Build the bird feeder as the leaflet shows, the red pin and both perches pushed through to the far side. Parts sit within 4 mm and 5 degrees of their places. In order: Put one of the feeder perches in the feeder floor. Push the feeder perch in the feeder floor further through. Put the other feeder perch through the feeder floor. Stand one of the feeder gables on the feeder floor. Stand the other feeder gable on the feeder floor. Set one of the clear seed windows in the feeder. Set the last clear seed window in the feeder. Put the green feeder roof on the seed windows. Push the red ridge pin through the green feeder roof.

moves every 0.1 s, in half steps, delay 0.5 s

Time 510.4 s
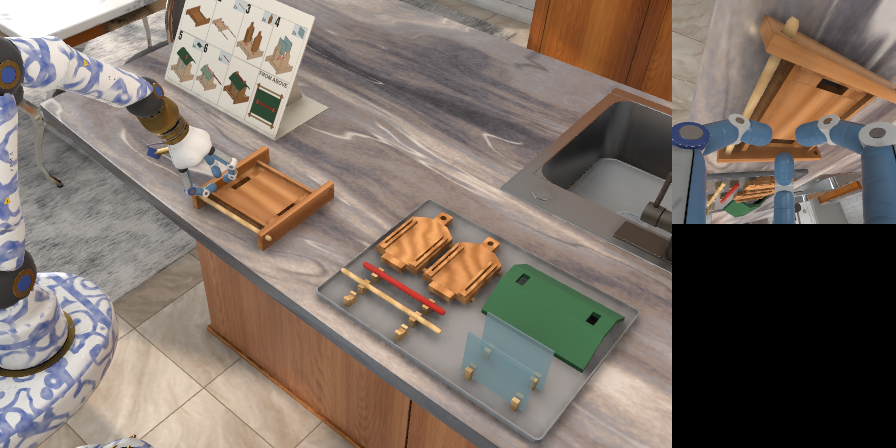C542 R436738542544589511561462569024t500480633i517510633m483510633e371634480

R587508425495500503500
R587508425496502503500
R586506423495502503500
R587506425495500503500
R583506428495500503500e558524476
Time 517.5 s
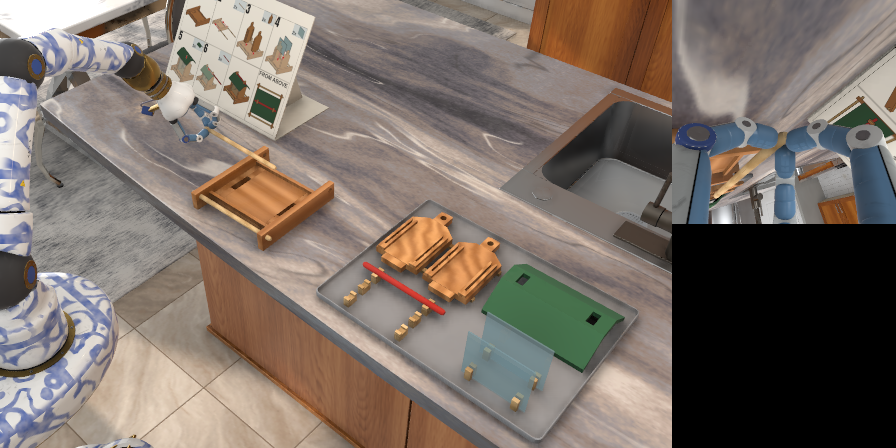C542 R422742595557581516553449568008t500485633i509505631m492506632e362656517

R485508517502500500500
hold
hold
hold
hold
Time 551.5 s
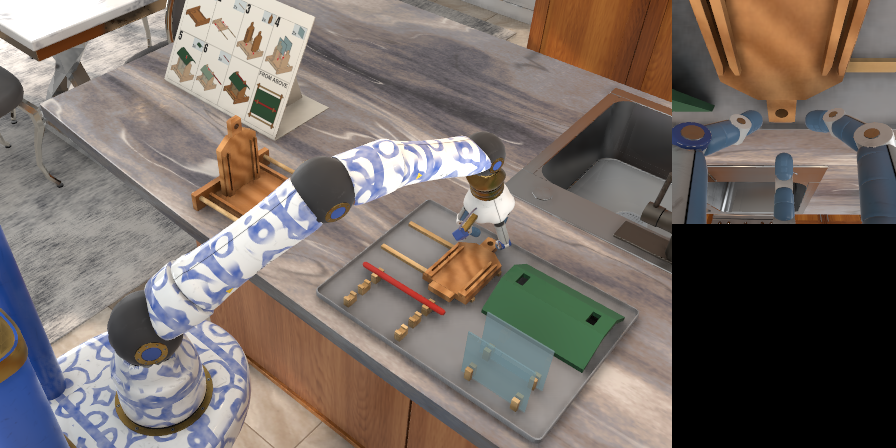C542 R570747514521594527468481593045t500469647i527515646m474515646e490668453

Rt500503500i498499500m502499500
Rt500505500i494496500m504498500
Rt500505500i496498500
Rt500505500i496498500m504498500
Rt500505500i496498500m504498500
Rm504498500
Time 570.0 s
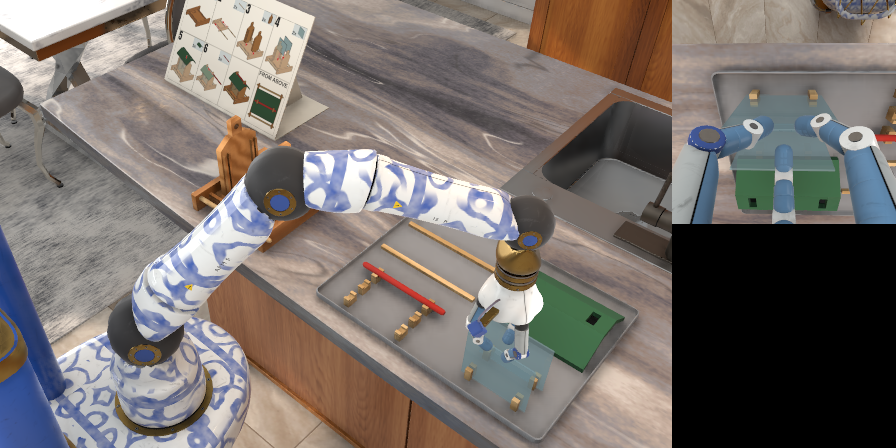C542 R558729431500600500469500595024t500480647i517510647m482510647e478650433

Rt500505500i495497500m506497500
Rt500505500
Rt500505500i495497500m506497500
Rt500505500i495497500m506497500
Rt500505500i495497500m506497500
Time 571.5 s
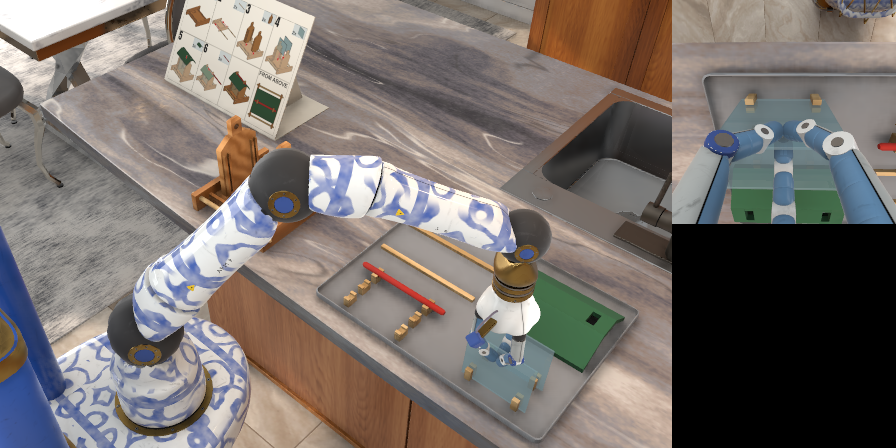C542 R559734431500600500470500595001t500491646i507502646m491505647e479651433

R500466498
R500478500
Rt500523484
hold
hold
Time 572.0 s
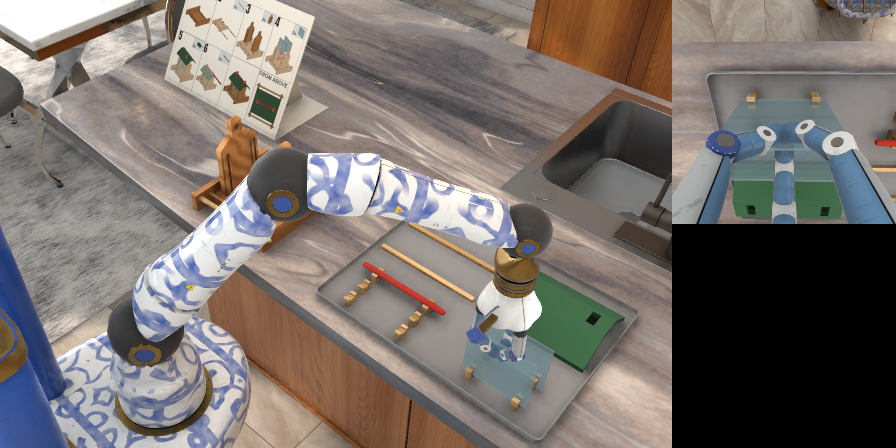C542 R559732431500600500470500595000t500493645i506502645m492505647e478650433

R496480503
R493460506500500498500
R483452516501500494500
R467456529504500489500
R447458548507500482500m533481470
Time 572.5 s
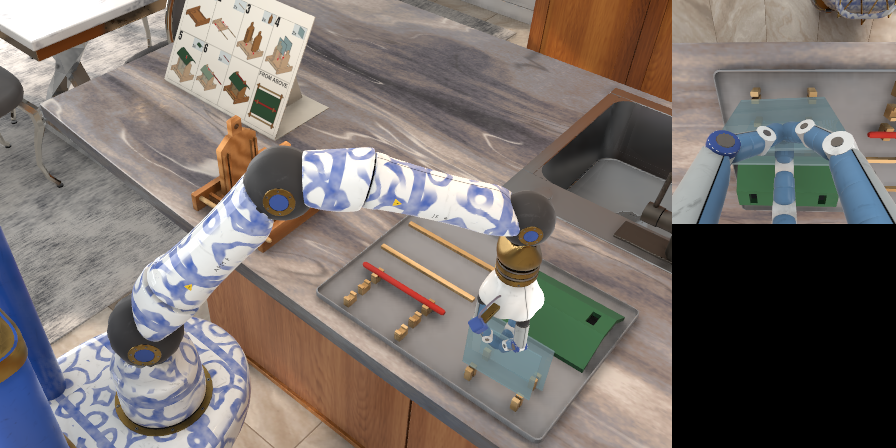C542 R559726431500600500469500595000t500493645i506502645m492505647e477649433

R429458564507500476500
R419456580509500474500
R417458591511500475500
R421464602510498481500
R429470611512498489500
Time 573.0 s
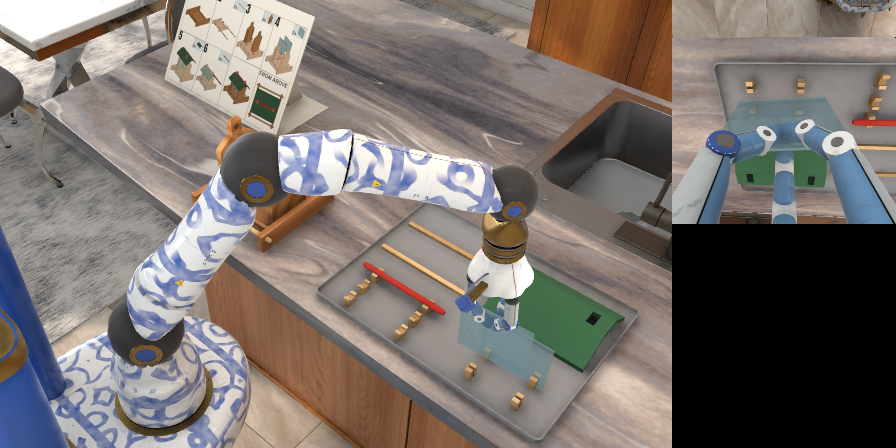C542 R554716435507600502469500595000t500493645i506502645m493505647e470644433

R437476619512498498500
R444482624511498504500
R448484625511498506500
R448484625511498506500
R444482624508498509500
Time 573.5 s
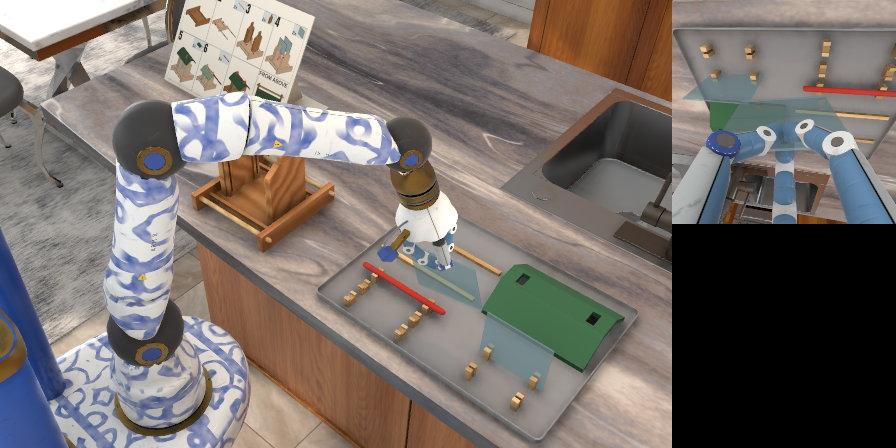C542 R533706459528596510469499595000t500493645i506502645m493505647e439631432

R444482622504498511500
R441478620497500517500
R439474621490500520500
R435474620484500524500
R430476617485500526500
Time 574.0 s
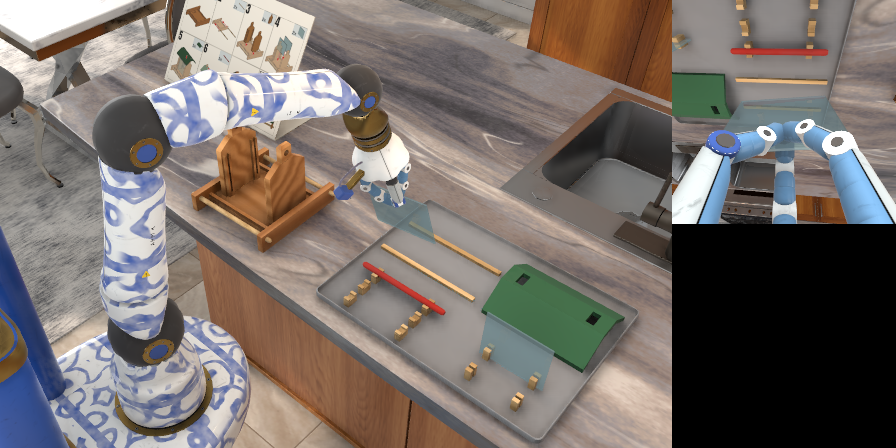C542 R517701491525595519469490594000t500493645i506501645m493505647e433630433

R423482610488500523500
R413488604493500516500
R403496596498500511500
R398502591
R406504581505500503500
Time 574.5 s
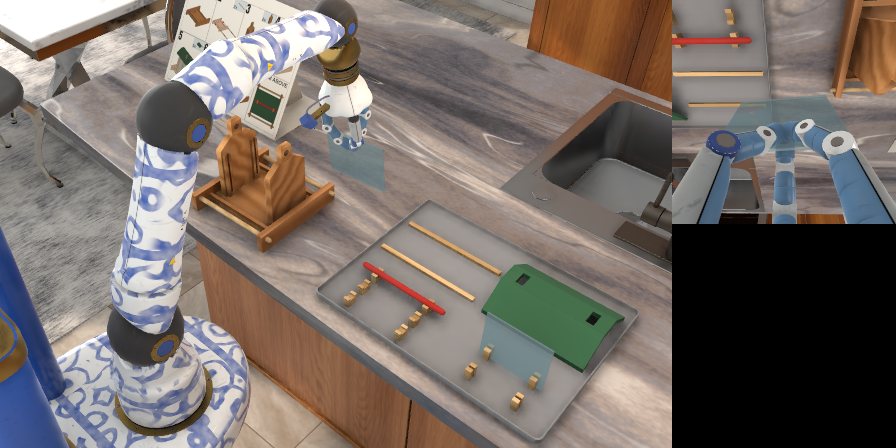C542 R499695522508599510470493595000t500493645i506501645m493505647e443634447

R418504570505500503500
R441502549
R462502532503500504500
R481500516
hold
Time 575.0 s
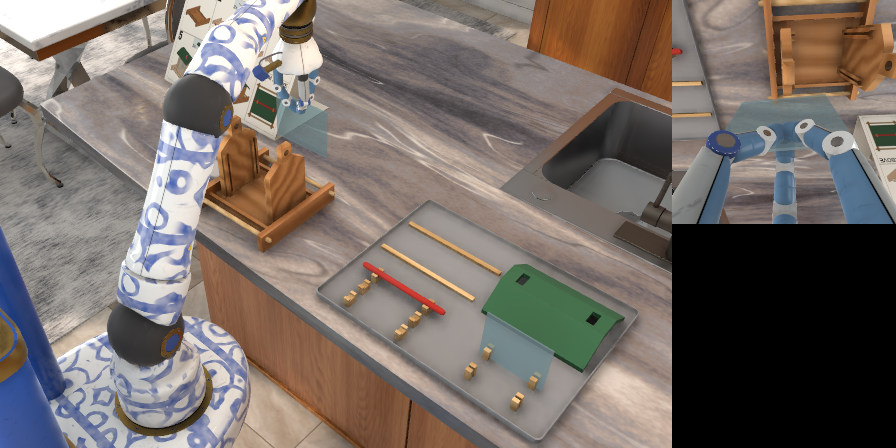C542 R476693545498600505471495596000t500493645i506501645m493505647e447643467

hold
hold
R498510498502506500500
R495522497502512502500
R495522497
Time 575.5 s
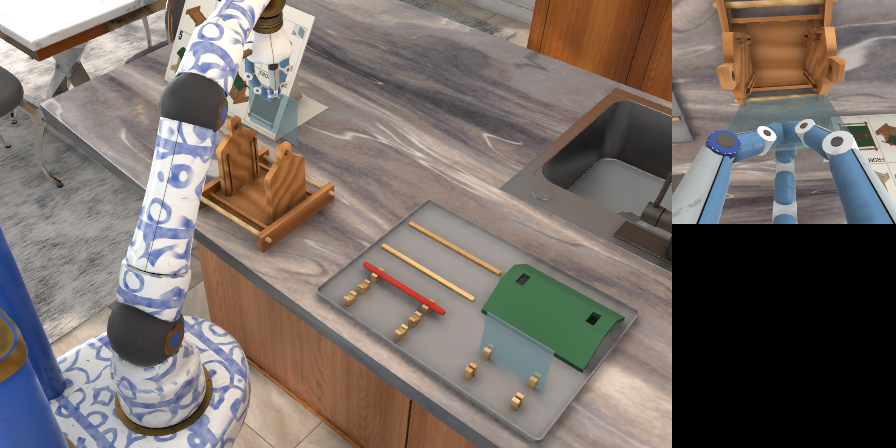C542 R461693557496600507471492595000t500493645i506501645m493505647e443647474

R500518498500504500500
R504512497
R505508497
R502506500497500496500
R495508503495500495500
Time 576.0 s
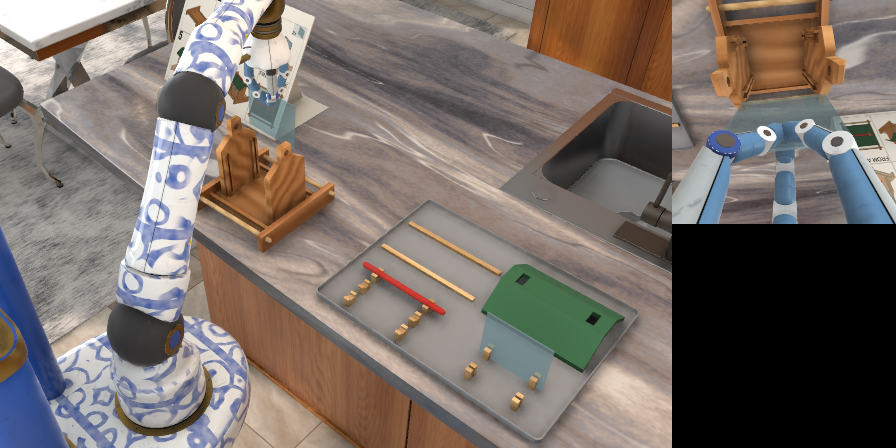C542 R460696556495600508476491597000t500493645i506501645m493505647e443646473

R489510508494500493500
R489508508494500491500
R493502506494500493500
hold
hold
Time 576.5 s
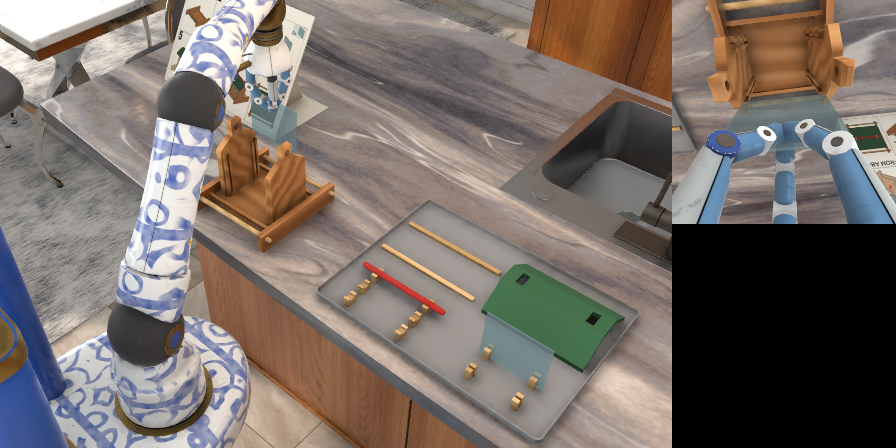C542 R461699556497600507477492597000t500493645i506501645m493505647e443645472

hold
R498508498
R498516498500500502500
R498522498
R500526500
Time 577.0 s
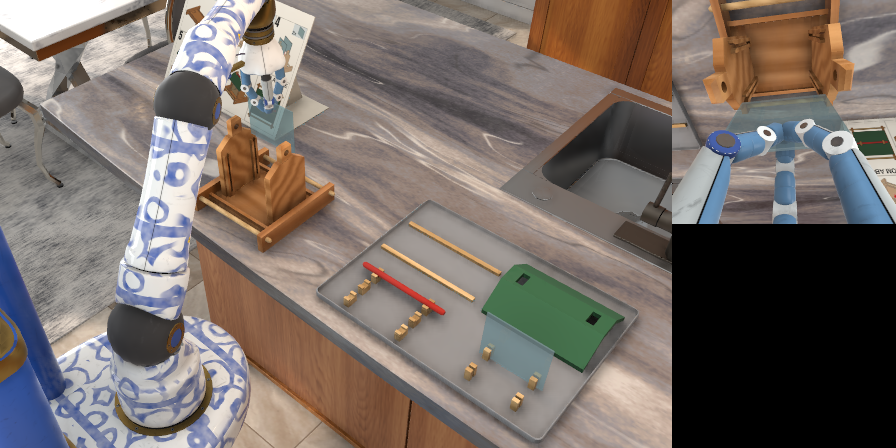C542 R459701557502600503477498597000t500493645i506501645m493505647e441647476

R500536500
R500546500
R500558500
R502566500
R502564500
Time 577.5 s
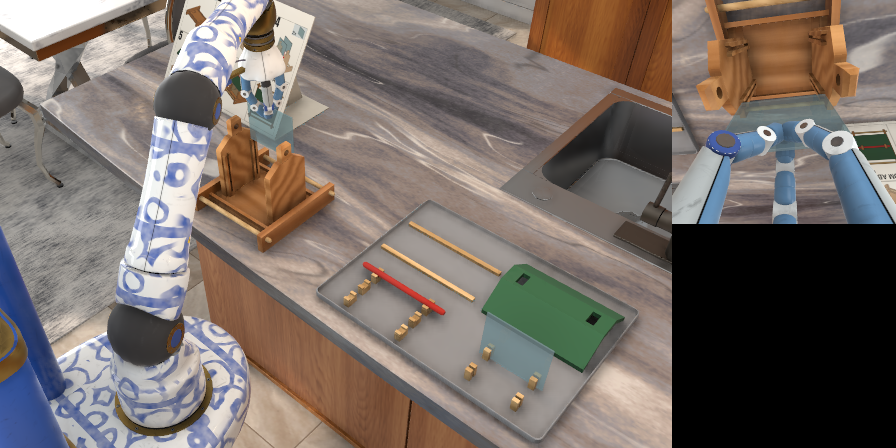C542 R459705557501600503477498597000t500493645i506501645m493505647e441647475

R500556498
R500542498500500500500
R500528500
R500512500
hold
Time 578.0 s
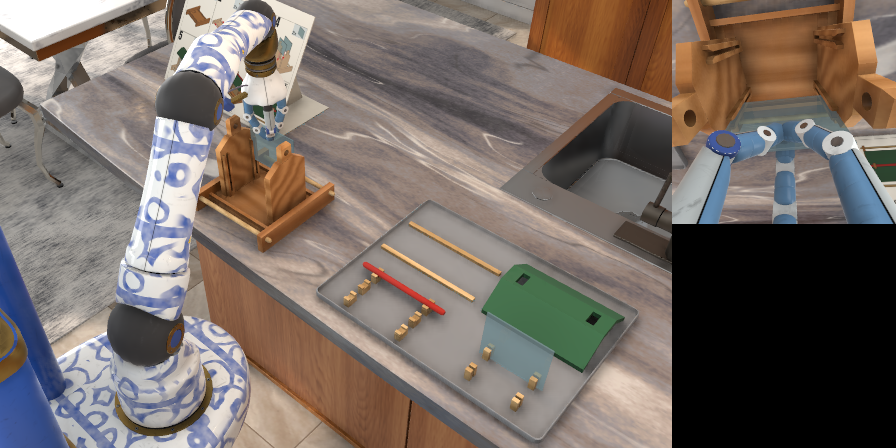C542 R459719557501600503477498597000t500493645i506501645m493505647e442647475

hold
Rt500518488i476488481m526484479
R500500500t500506497i491496495m510494495
Rt500499500i501500500m499500500
Rt500499500i501501500m499501500
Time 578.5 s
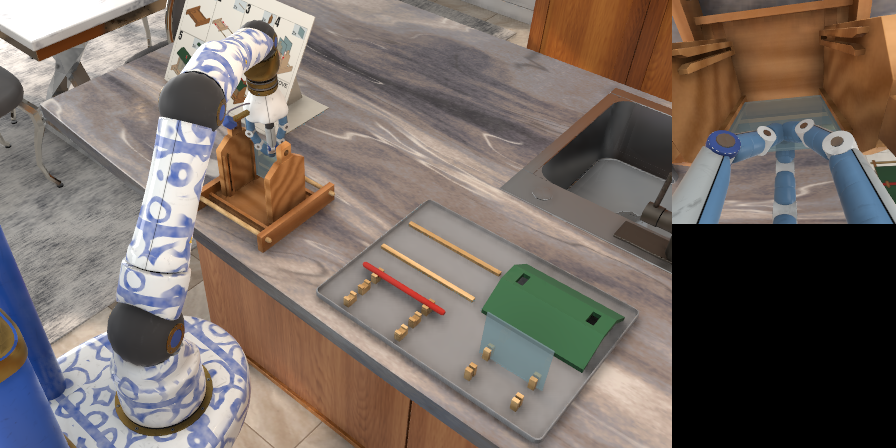C542 R459728557501600502477498597000t500493645i506501645m493505647e442648476

Rt500499499i501501499m499501499
Rt500498499i501501499m499501499
Rt500495500i505503500m495502499
Rt500491501i509507501m491504499
hold
Rt500495501m496502500
Rt500498501
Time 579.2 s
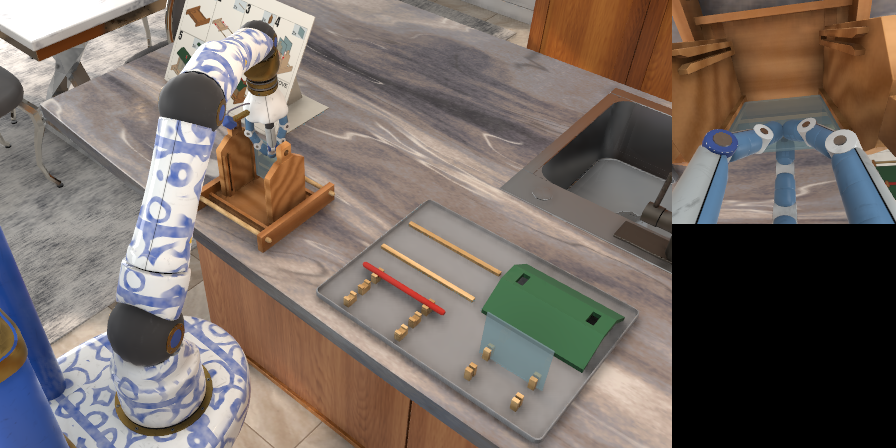C542 R459728557501600503477498597004t500491645i508502645m490507647e442648476

Rt500499500
Rt500499500m500499500
Ri500501500
hold
hold
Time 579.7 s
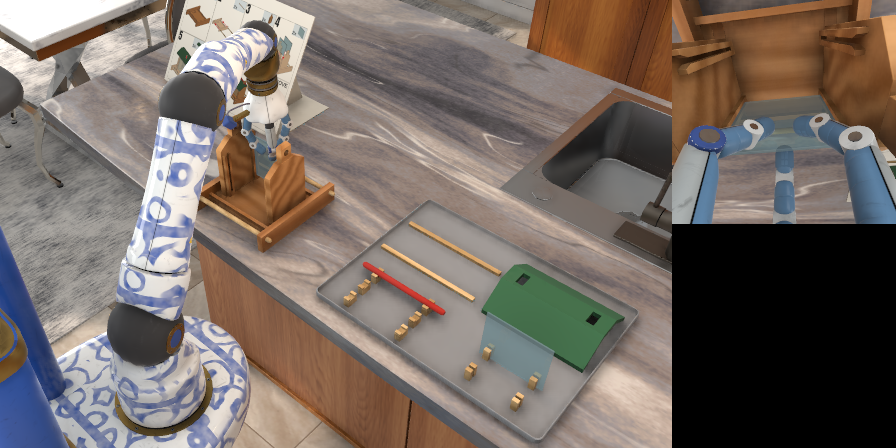C542 R459728557501600503477498597023t500481646i517509646m482511646e442648476

R500478500
R500452498
R498424498498502498500
R500410498
R502416498500500500500
R505430493502500500500
R515454483504500497500
R528474468507500494500
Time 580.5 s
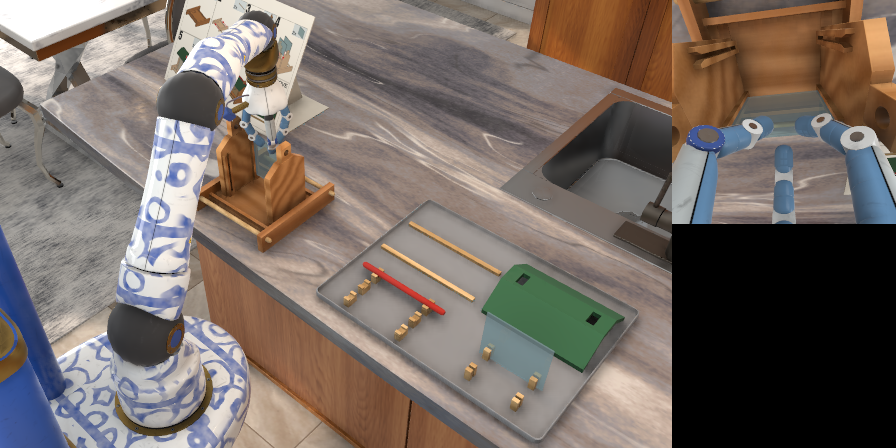C542 R459723557501600503477498597024t500480646i517510646m482510646e442647476

R546490446512498491500
R562496426518498488500
R577500407520498486500
R587502396521498485500
R588506394516498487500
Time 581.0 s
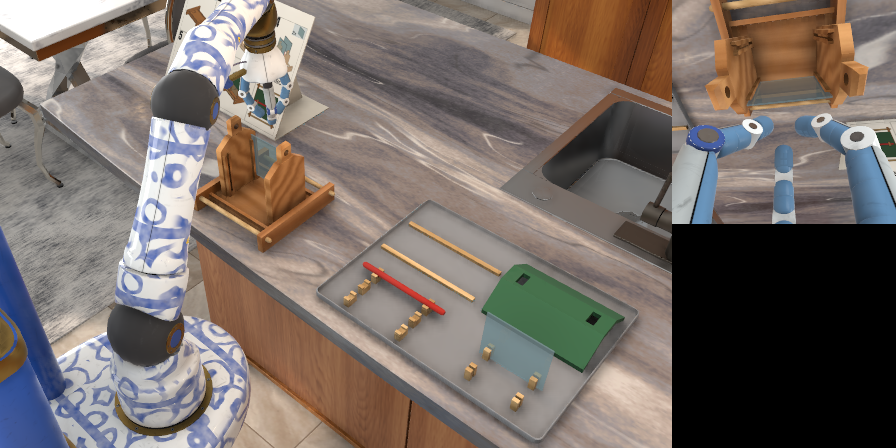C542 R461703555503600504478497597024t500480646i517510646m482510646e441645473

R590510393510498488500
R589514398500498490500
R591516395494500491500
R591518395491502494500
R591518397491500494500
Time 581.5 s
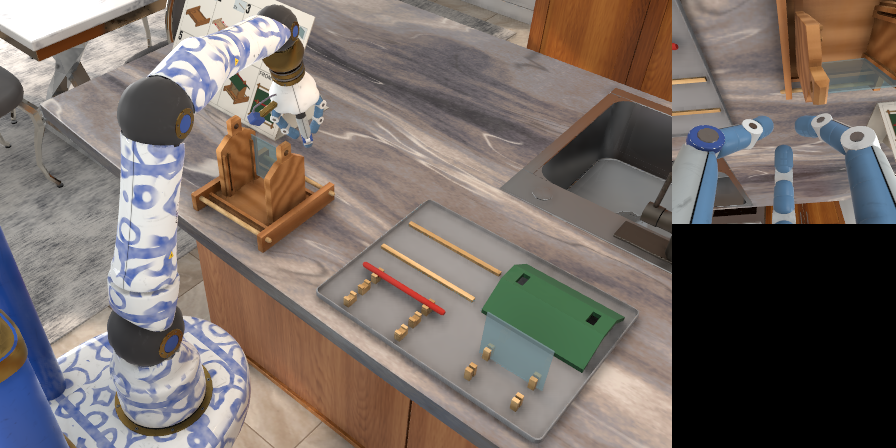C542 R481703534514596522475482595024t500480646i517510646m482510646e437633449

R591520399489500494500
R591520397489500494500
R591518397488500492500
R591518397490500492500
R590518400489502496500
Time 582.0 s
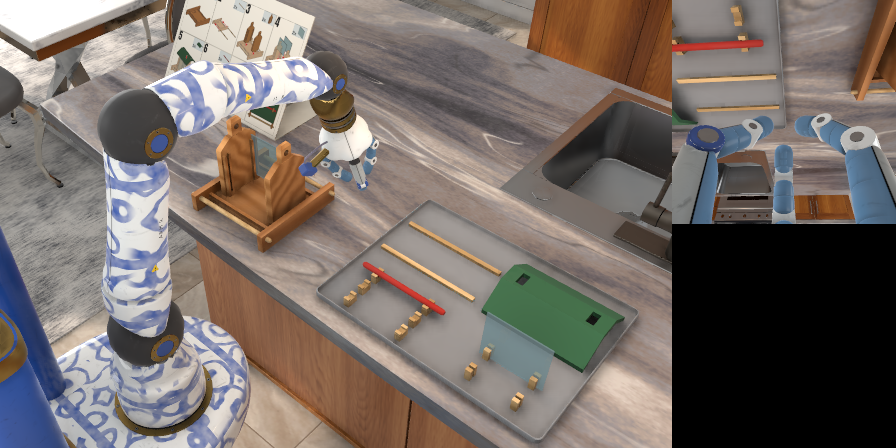C542 R503706509521595523473483595024t500480646i517510646m482510646e434631437

R590518402490502500500
R587518406489500504500
R581518410490500510500
R579516416491500516500
R577516419490500520500
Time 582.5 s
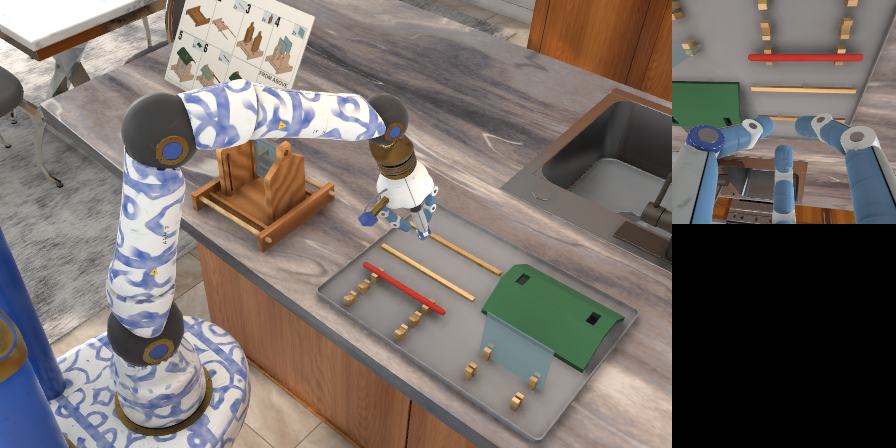C542 R531712480526595514471494596024t500480646i517510646m482510646e441632437

R574516421490498522500
R569516427490498522500
R554512444493500518500
R537508464495500513500
R519504484
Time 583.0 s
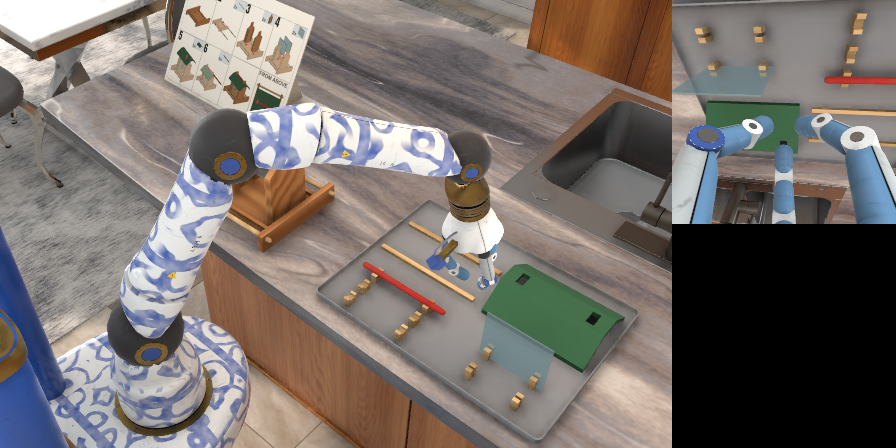C542 R553717456517598506471499596024t500480646i517510646m482510646e460639439

hold
hold
hold
hold
hold
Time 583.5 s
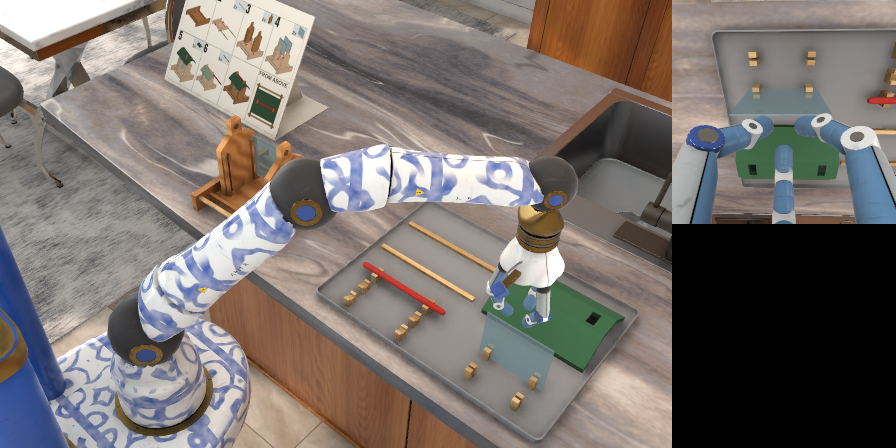C542 R567720441501600500470500595024t500480646i517510646m482510646e485657436

R498498500
hold
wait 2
R498518502
R498538502
R500548500
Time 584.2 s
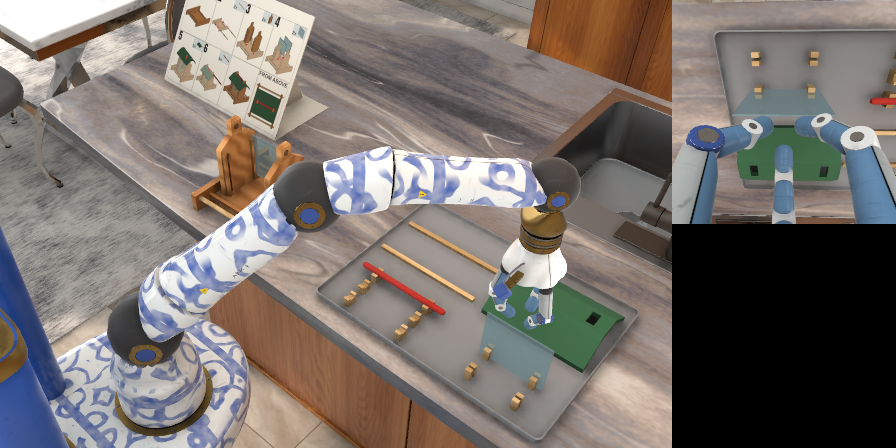C542 R568720441500600500470500595024t500480646i517510646m482510646e486658436

R500548500
R500544500
R500536500
R500520500
hold
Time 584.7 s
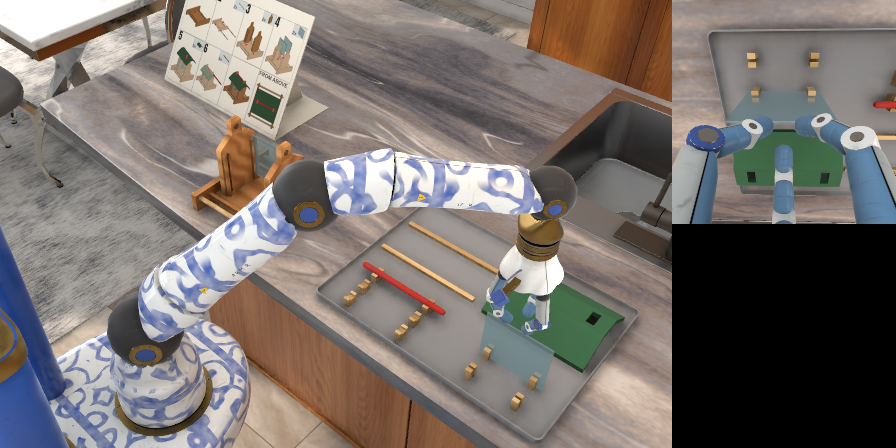C542 R567725441500600500470500595024t500480646i517510646m482510646e485658437

hold
Rt500502500i498499500m502499500
Rt500505500i496498500m504498500
hold
Rt500505500i496498500m504498500
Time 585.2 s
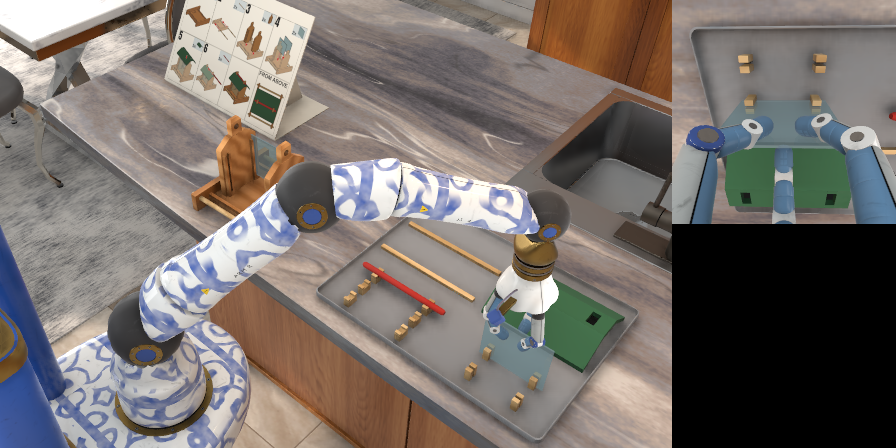C542 R567734441500600500470500595024t500480646i517510646m482510646e486659437

Rt500505500i496497500m504498500
Rt500505500i496497500m504498500
Rt500505500i496497500m504498500
Rt500505500i496498500m504498500
Rt500501500i496498500m504497500
Rt500499500i495498500m500500499
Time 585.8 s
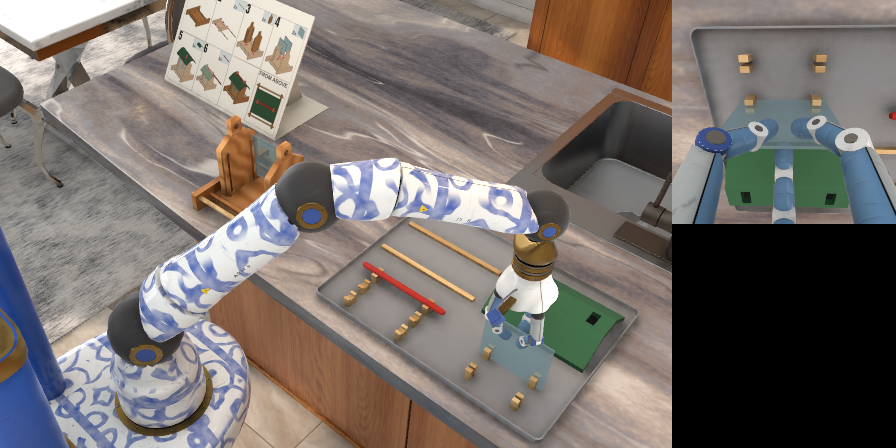C542 R567734441500600500470500595014t500486646i513508646m487508646e486658437

Ri495497499m500500499
Rt500508496i493496495m509495495
Rt500518490i481489485m522487486
Rt500521488i477488481m526485481
R500498500m525486482
R500484498i477488482m525486481
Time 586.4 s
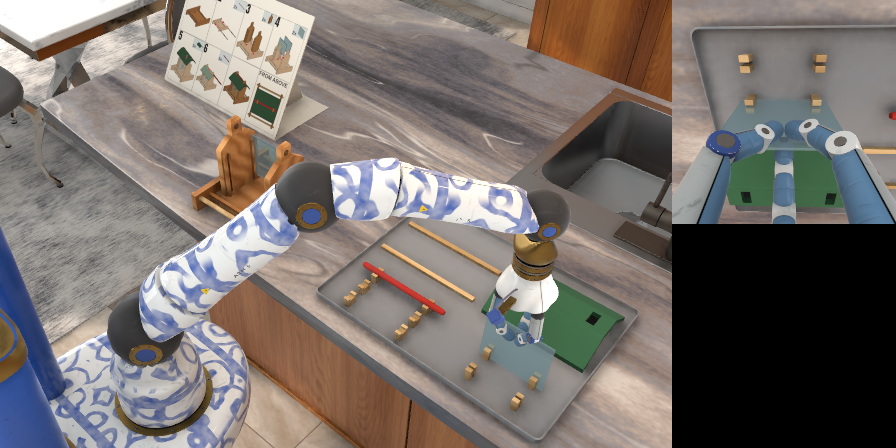C542 R567734441500600500470500595005t500490647i508504647m490506648e486658437

R500468498t500518488i477487481m526485480
R498462500t500519488m526484480
R498464500t500520487i476486480
R500478500m527484479
Ri475486479
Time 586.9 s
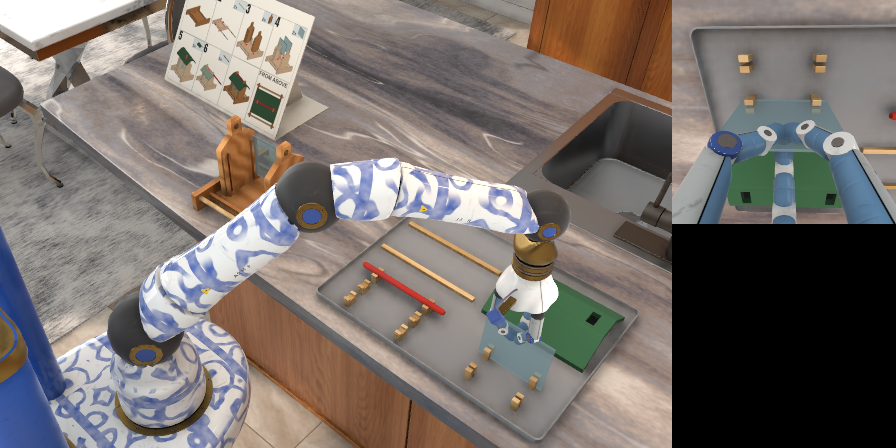C542 R567734441500600500470500595000t500494646i506503645m491505646e486658437

Rt500521486i474486478m528483478
Rm528483477
R498496500t500522485i473485476m529482476
R496482503m529482475
R493466506502500498500t500523484i472484475m530482475
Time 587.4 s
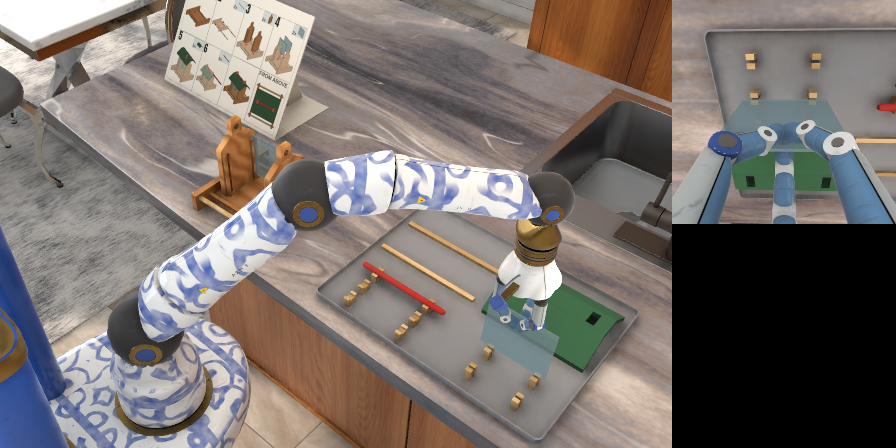C542 R567726441500600500470500595000t500494645i506503645m492505646e485657437

R482458514503500493500i472484474m530482474
R468460525504498489500t500524483i471484473m531481473
R449468541505498483500
R430474555508500478500
R412472569509500474500
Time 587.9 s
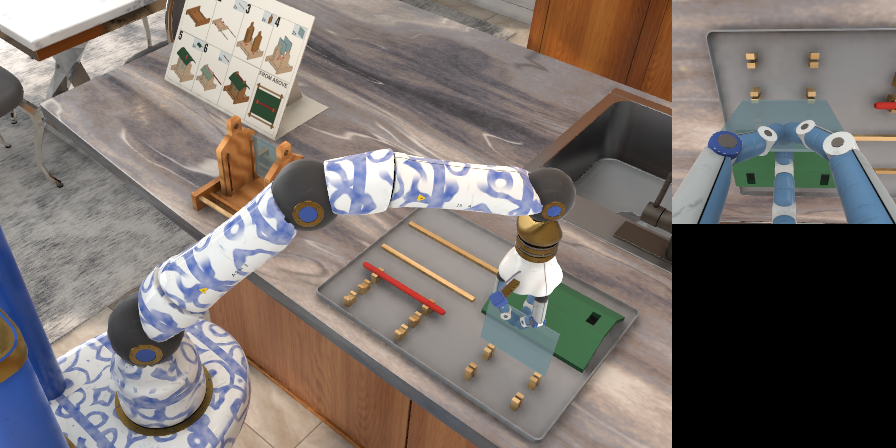C542 R567724441500600500470500595000t500494645i506503645m492505646e485657437

R402470578509498474500
R397470583510498480500
R399472584510498490500
R401472584510498498500
R401472584511498502500
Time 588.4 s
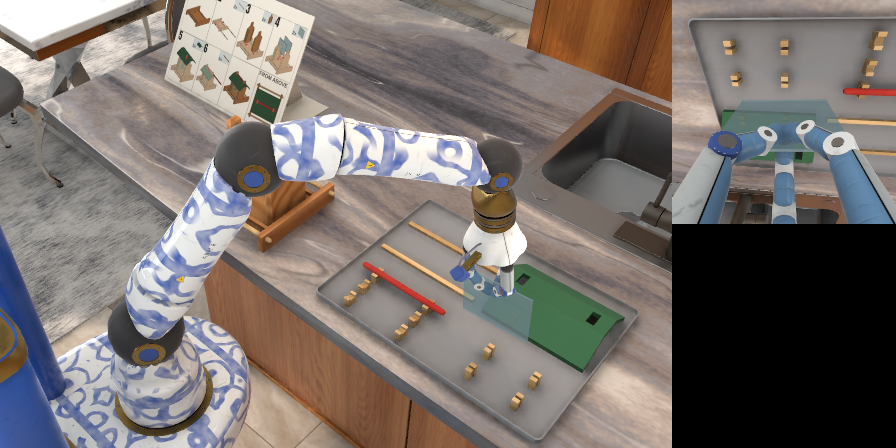C542 R557716450513599504469500595000t500494645i505503645m492505646e468643437

R401470584509498506500
R401470584510498508500
R401470586506498511500
R401470586501498514500
R403470585494500520500
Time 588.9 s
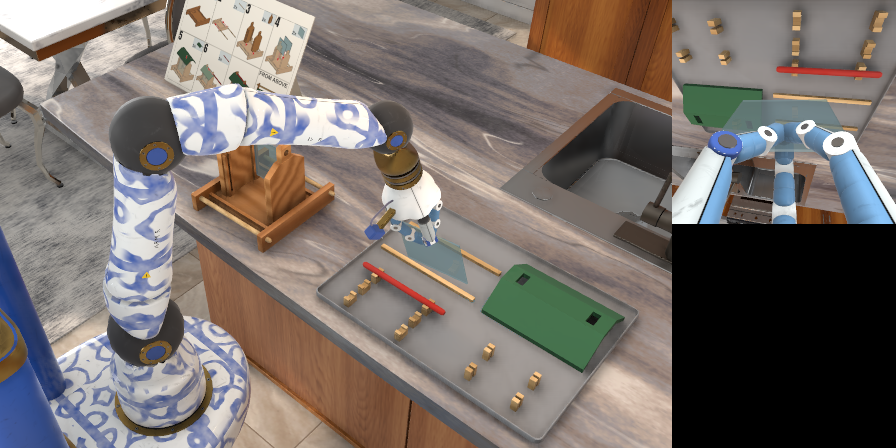C542 R528707473529595513468496595000t500494645i506503645m492505646e438631434

R406470587488500523500
R406470589483500526500
R405474591483500528500
R403482594486500523500
R405490593491500516500
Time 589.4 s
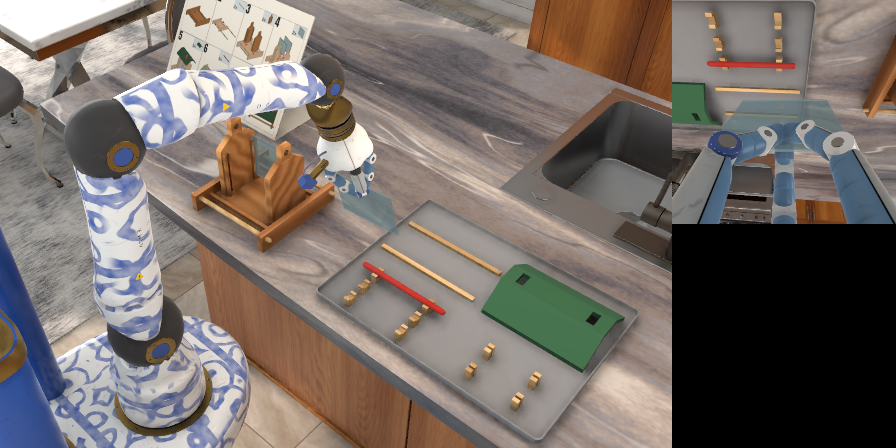C542 R504700492523596518467490594000t500494645i506502645m492505646e426630430

R403496594498500511500
R405502591502498508500
R413504583503498505500
R428504574505500505500
R446502554
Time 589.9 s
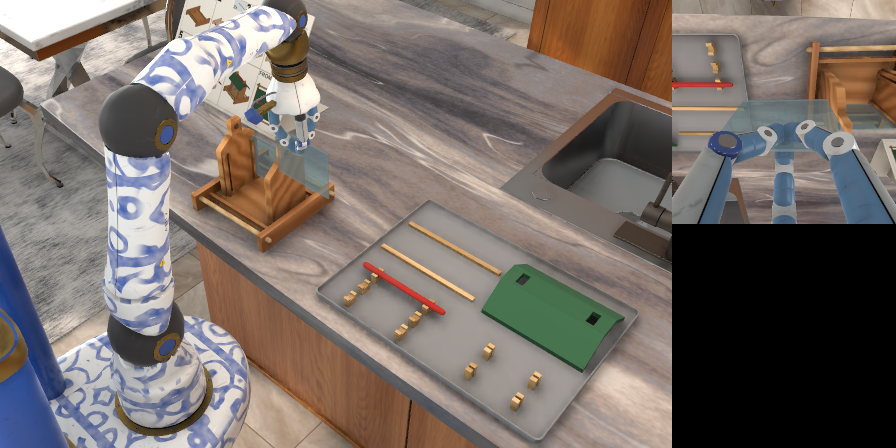C542 R474693517502600504469497595000t500494645i506502645m492505646e433631440

R465500536
R483500518
hold
R500500500
hold
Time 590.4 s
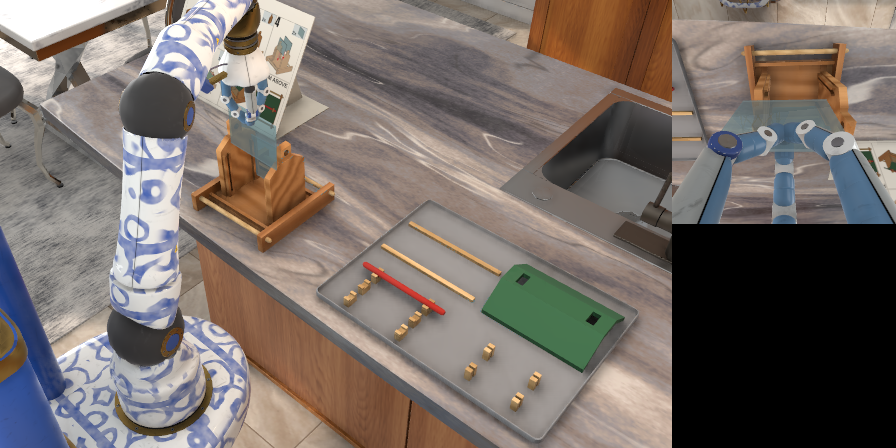C542 R451693538498600504469495595000t500494645i506502645m492505646e436635453

hold
R501510504
R501520506498502502500
R501522504
R502518502
R504512497
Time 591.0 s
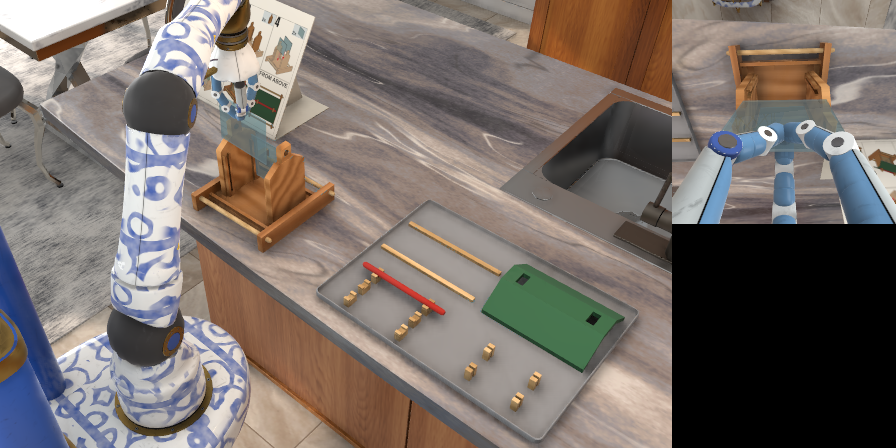C542 R447694541497600505469494595000t500494645i506502645m492505646e436636457

R505506495
R500506500497500496500
R495510503494500493500
R491512508494500491500
R491506508494500491500
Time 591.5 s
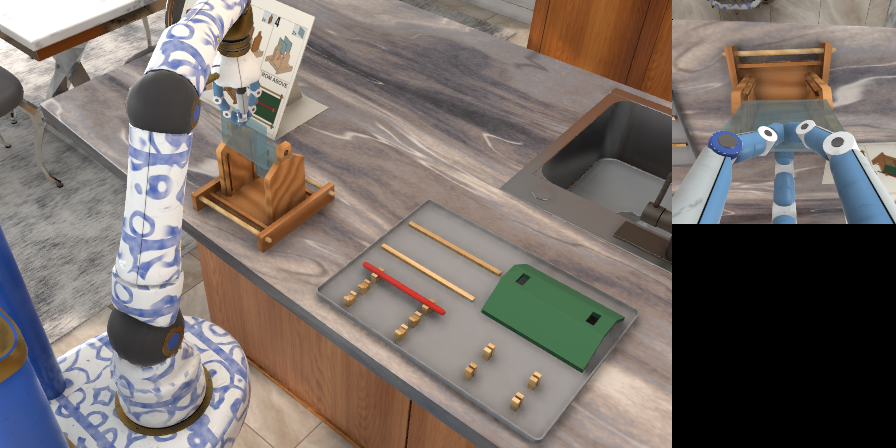C542 R448698542496600504470495595000t500494645i506502645m492505646e437636458

R493502506
R496502503498500498500
R500500500
hold
R500500500
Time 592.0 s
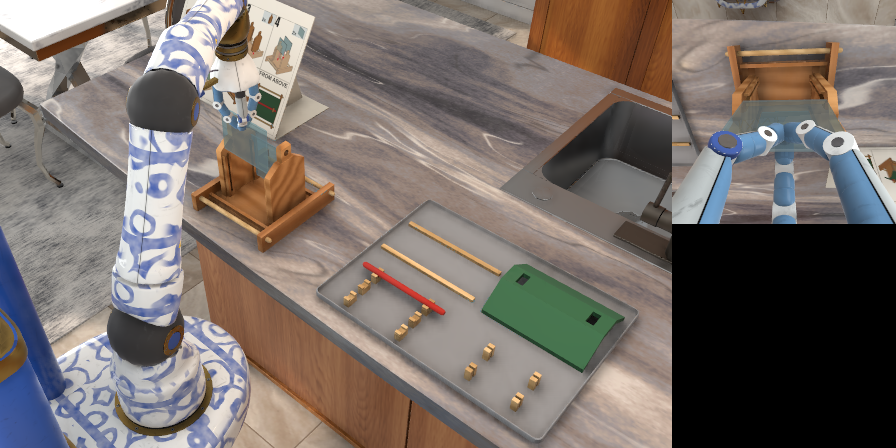C542 R447700542499600502470498595000t500494645i506502645m492505646e437637460

R498506498
R498514498
R498522498
R500526500
R500536500
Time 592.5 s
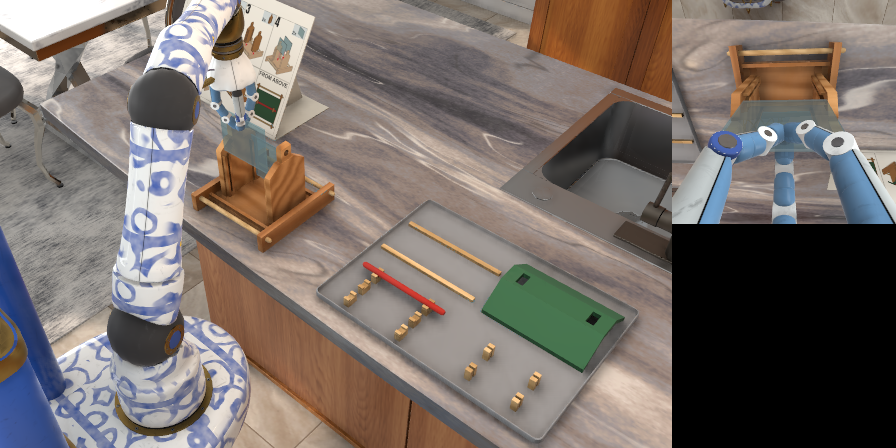C542 R446701543502600499470502595000t500494645i506502645m492505646e436638462

R500548500
R500560500
R500564500
R500562500
R500554500
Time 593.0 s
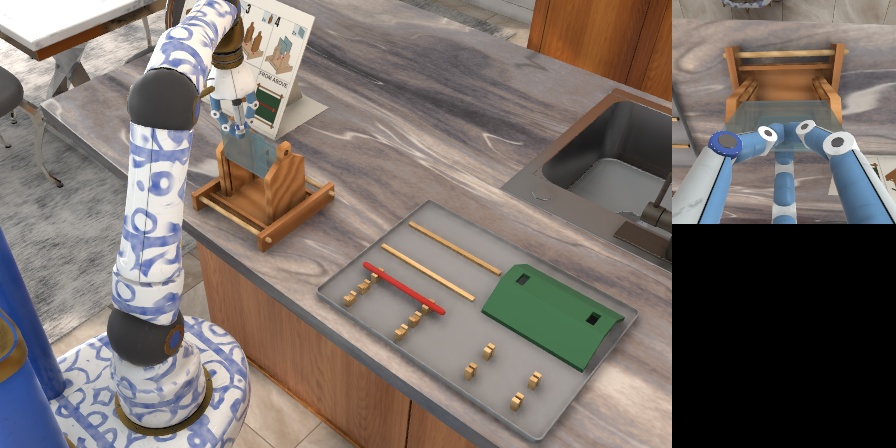C542 R446705543502600499470502595000t500494645i505502645m492505646e436638462

R500540500500500500500
R500526500
R500512500
hold
hold
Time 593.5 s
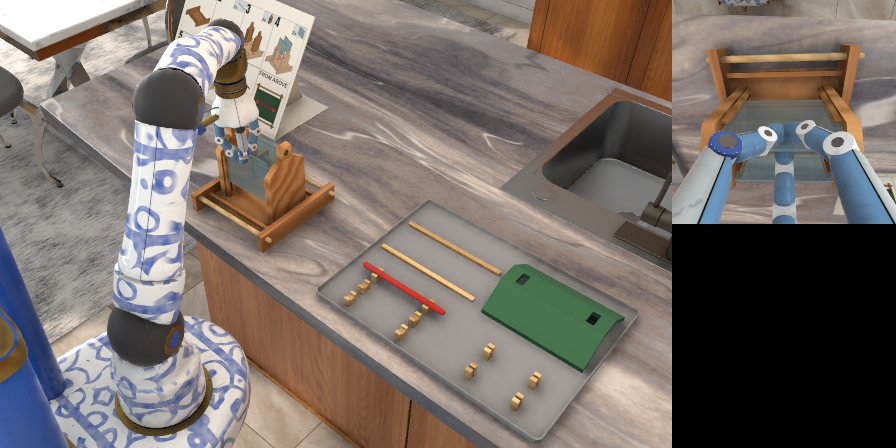C542 R446722543503600499470502595000t500494645i505502645m492505646e437639464

Rt500519488i477487481m525485481
Rt500507497i491495495m509494495
R500500498t500499500i501500500m499500500
Rt500499500i501501500
Rt500499499i501501499m499501499
Rt500498499i501501499m499501499
Rt500495500i505503500m496502500
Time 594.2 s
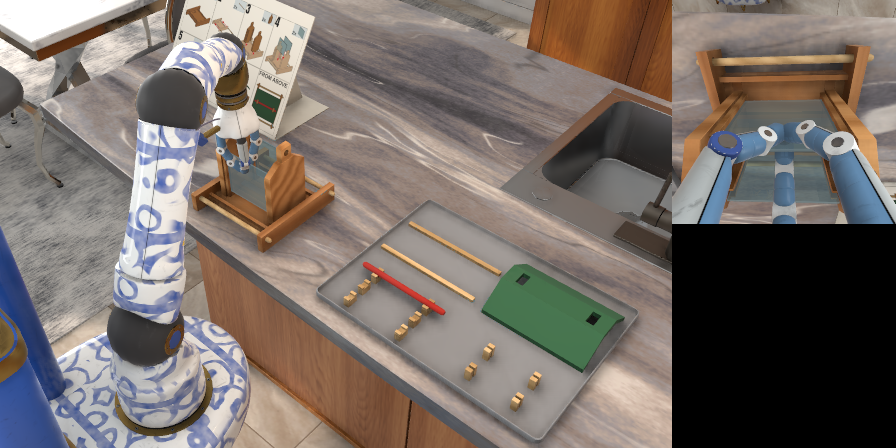C542 R446727543503600499470502595000t500494645i506502645m492505646e438640465

Rt500490501i508505501m492505500
Ri508505501m494504500
Ri506504501m497502500
Rt500497500
hold
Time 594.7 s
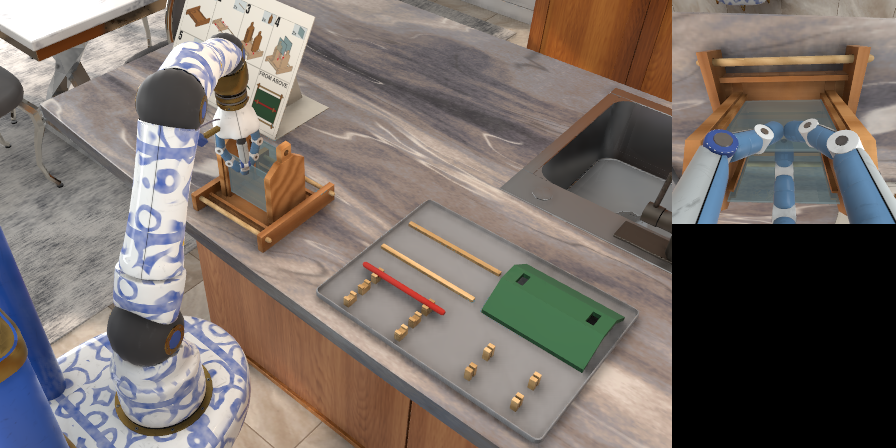C542 R446727543503600499470502595005t500490645i508504645m489507646e438640465

hold
hold
R500480500
R500456502
R500430500
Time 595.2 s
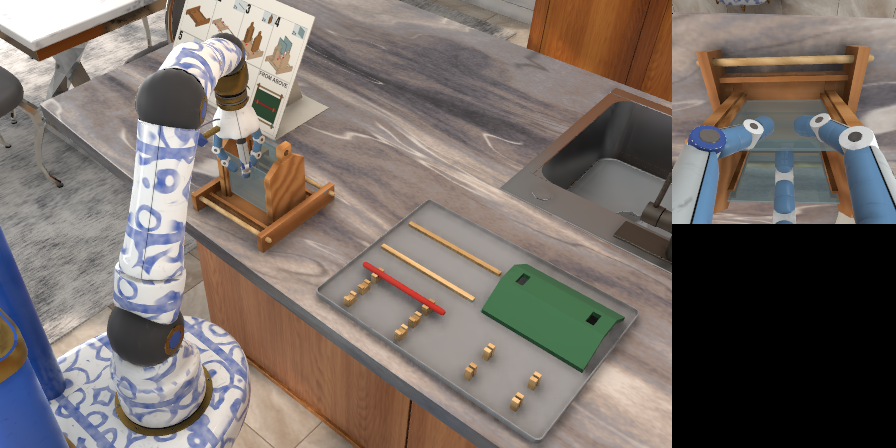C542 R446727543503600499470502595024t500480646i517509647m483510646e438640465

R500414500
R502416498
R505428497498500498500t500497500i503502500m497501500
R517450492493500497500t500496500i504502500m496502500
R530470488489498494500i503502500
R555486478484494491500m498501500
